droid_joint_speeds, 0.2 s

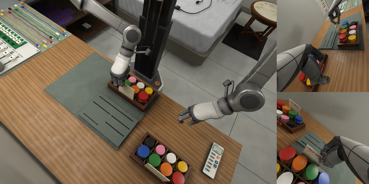R joints 80 7 -101 97 38 -78 117, 527 199 153, -4 3 -100, 100 9 -3, 0, tips 18 46 133, 25 60 134, 7 58 132, -11 43 71. L joints 85 91 -145 92 21 30 51, 500 555 180, 0 0 -100, -69 72 0, 63, tips 12 -11 134, 26 -91 135, 7 -90 135, -11 -43 71. Torso joints 860. Base. Camera 858 465 770, -47 -24 -85, -59 80 10

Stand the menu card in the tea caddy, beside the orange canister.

[-0.04, -0.02, -0.03, -0.05, -0.03, 0.03, 0.00, 1.00, 0.000, 0.000, 0.000, 0.000, 0.000, 0.000, 0.000, 0.000, 0.000, 0.000, 0.000, 0.000, 0.00, 0.00, 0.00, 0.00, 0.00, 0.00, 0.00, 0.38, 0.000, 0.000, 0.000, 0.000, 0.000, 0.000, 0.000, 0.000, 0.000, 0.000, 0.000, 0.000, 0.000, 0.000, 0.000, 0.00]
